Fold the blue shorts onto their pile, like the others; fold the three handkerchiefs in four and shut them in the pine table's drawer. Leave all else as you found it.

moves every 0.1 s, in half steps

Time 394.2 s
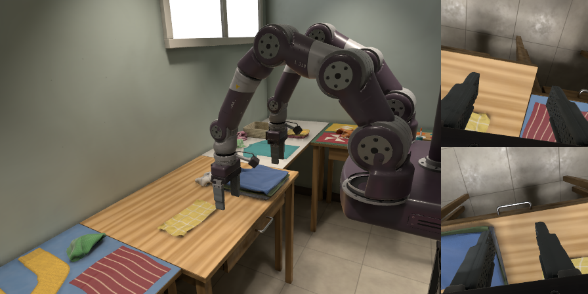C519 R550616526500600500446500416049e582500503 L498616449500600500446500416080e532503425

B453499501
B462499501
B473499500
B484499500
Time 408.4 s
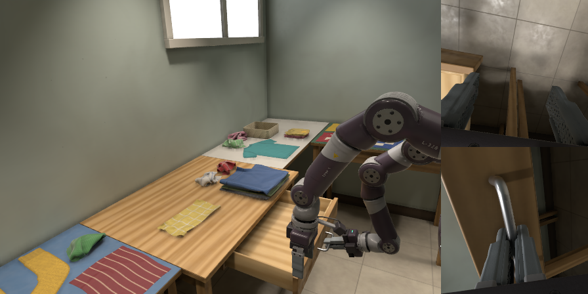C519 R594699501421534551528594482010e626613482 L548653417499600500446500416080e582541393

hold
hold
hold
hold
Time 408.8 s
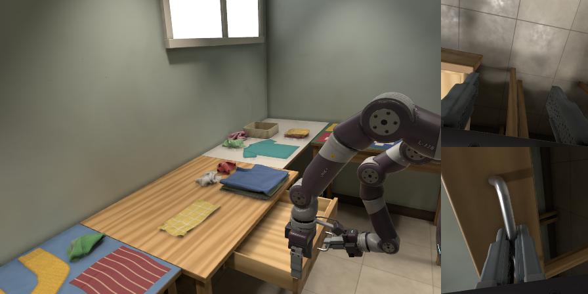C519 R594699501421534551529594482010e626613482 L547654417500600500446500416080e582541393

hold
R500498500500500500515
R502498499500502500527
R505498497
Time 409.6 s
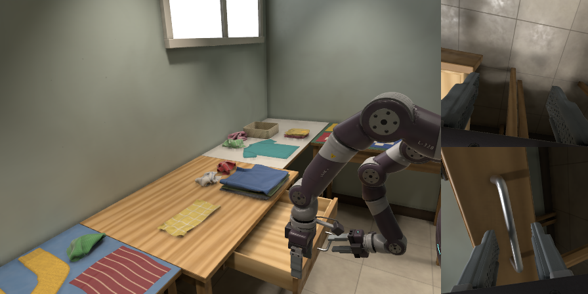C519 R599698497422535553529594481040e626613481 L547654417500600500446500416080e582541393

R530482483500504500503
R518484491492506497500
R506484495483508493503
R503482496478510491500
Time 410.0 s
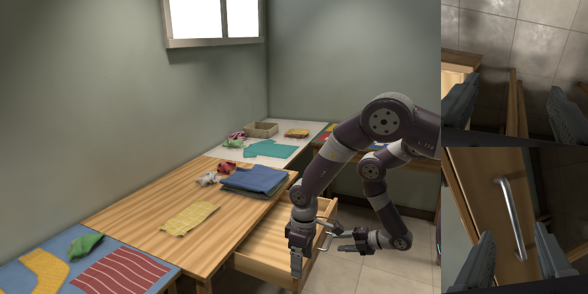C519 R602695496425540553531592474046e625608481 L547654417500600500446500416080e582541393

R503480496473510491503
R503478496473510491500
R501476497473512491503
R500474496472512489500
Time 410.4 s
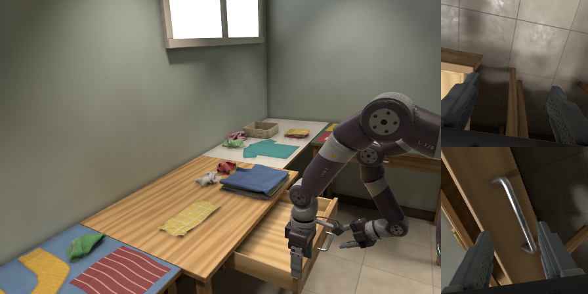C519 R603690495434557549534580451052e622594481 L547654417500600500446500416080e582541393

R501472493474512488500
R501470493475512490500
R503470492473512491505
R501470493474512488500
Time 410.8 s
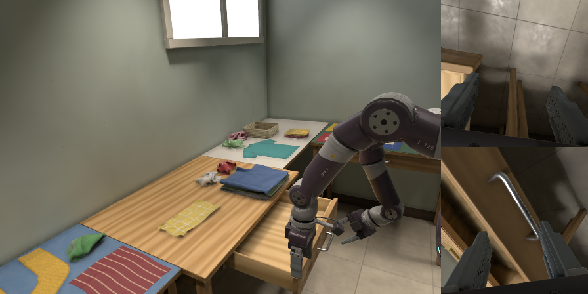C519 R603683493443571542534566433057e621578480 L547654417500600500446500416080e582541393

R501472493474512488503
R501472493474514488500
R501472493477516489503
R500474491478518491500
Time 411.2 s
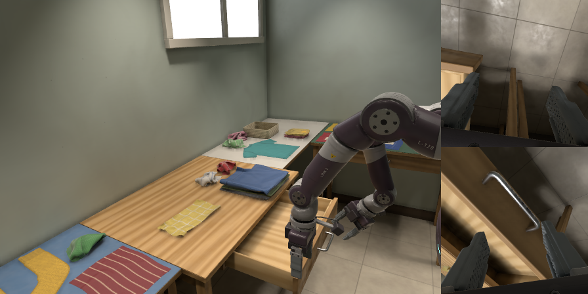C519 R603678492452581534531552421063e622563478 L547654417500600500446500416080e582541393

R497474490477520494500
R496474491478520496500
R493474490480520496504
R488472490480522496500
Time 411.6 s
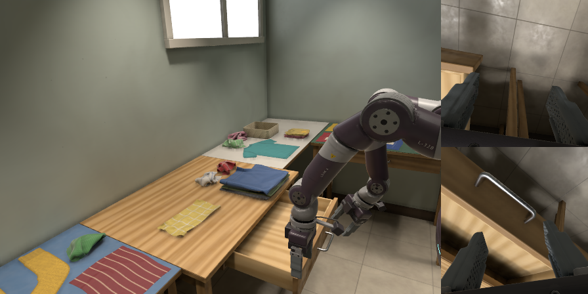C519 R602673490460587527520537409067e625553474 L547654417500600500446500416080e582541393

R487474488479524495503
R487474487479524493500
R485474487480524492500
R482474487480524492500
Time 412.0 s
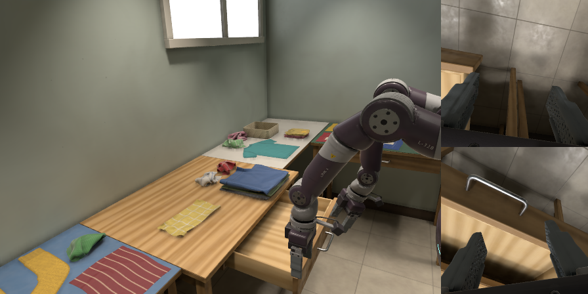C519 R598667487470594519501520402070e626545470 L547654417500600500446500416080e582541393

R479474486480524492505
R479474486482524491500
R479476484484526490500
R476476483486526489500
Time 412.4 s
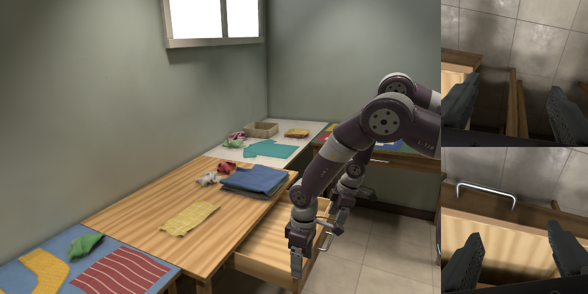C519 R594661484479597511483508402075e627540466 L547654417500600500446500416080e582541393

R473474482485526487504
R473474482487526487500
R473474482489526487503
R473474482490526489500
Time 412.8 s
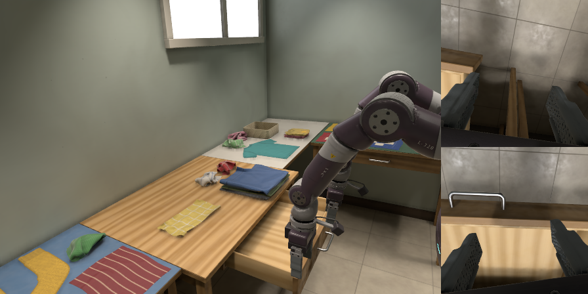C519 R588656480491599505464501407082e626538463 L547654417500600500446500416080e582541393

R472476480490526489500
R473478482493524490500
R477480485496520491500
R481484489496514493500
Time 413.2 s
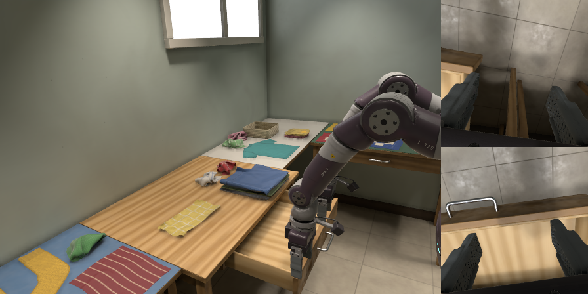C519 R582651477499600501448500414082e623539460 L547654417500600500446500416080e582541393

R487490493496510496503
hold
hold
hold
hold
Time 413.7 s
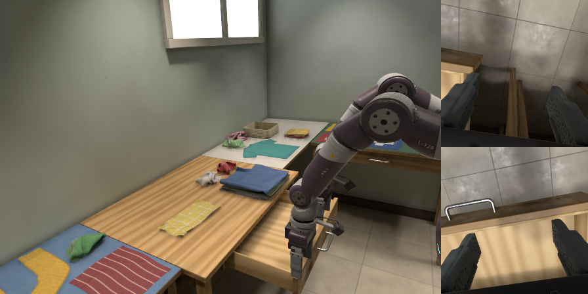C519 R580651477500600500446500416085e622540460 L547654417500600500446500416080e582541393

R502498499
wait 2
B502500500
B507500500
B514500500
B522500500
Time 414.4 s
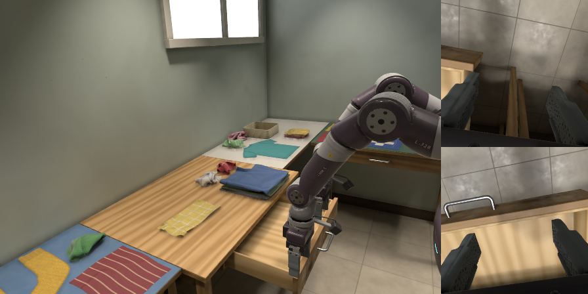C519 R579650477500600500446500416085e620540462 L546653418500600500446500416080e579541394

B530500500
B537500500
B543500500
B549500500
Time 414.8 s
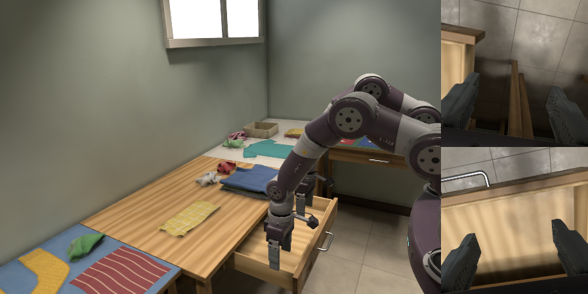C519 R565651487500600500446500416085e607540470 L531653427500600500446500416080e566541403

B554499500
B558499500
B561500500
B563500500
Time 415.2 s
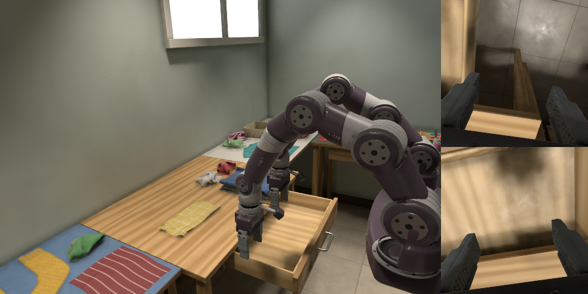C519 R547651499500600500446500416085e586540484 L513654439500600500446500416080e545541417

B565500500
B565500500
B565500500
B564500500
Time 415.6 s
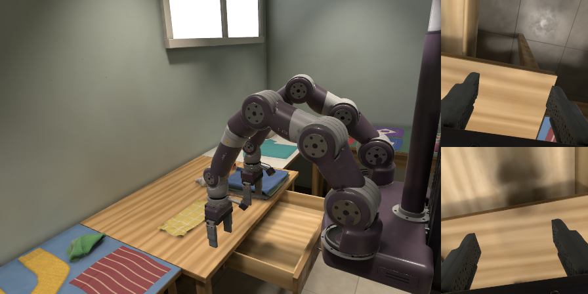C519 R523651514500600500446500416085e562540500 L490654455500600500446500416080e522541432

B561499500
B557499500
B554500500
R504496498 B549500500
